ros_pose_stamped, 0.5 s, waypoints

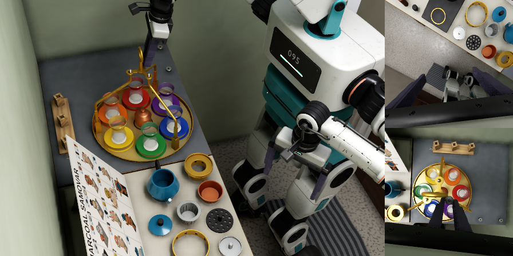R 423 -350 273, 22 -8 -97, -34 -94 0, 22. L 300 240 258, 0 0 -100, 43 -90 0, 128. Base. Camera 957 722 1352, -36 -53 -76, -86 51 5
right_pose: {position: {x: 0.4231, y: -0.3495, z: 0.2726}, orientation: {x: 0.979, y: -0.169, z: 0.115, w: 0.021}}
right_gripper: {position: 0.0218}
left_pose: {position: {x: 0.2999, y: 0.2403, z: 0.2584}, orientation: {x: -0.975, y: -0.222, z: 0.000, w: 0.001}}
left_gripper: {position: 0.1280}
base: {forward: 0.0000, left: 0.0000, turn_left: 0.000}

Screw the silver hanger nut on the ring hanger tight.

right_pose: {position: {x: 0.4242, y: -0.3475, z: 0.2725}, orientation: {x: 0.960, y: -0.255, z: 0.113, w: 0.031}}
right_gripper: {position: 0.0000}
left_pose: {position: {x: 0.2998, y: 0.2401, z: 0.2586}, orientation: {x: -0.976, y: -0.219, z: 0.000, w: 0.001}}
base: {forward: 0.0000, left: 0.0000, turn_left: -0.001}
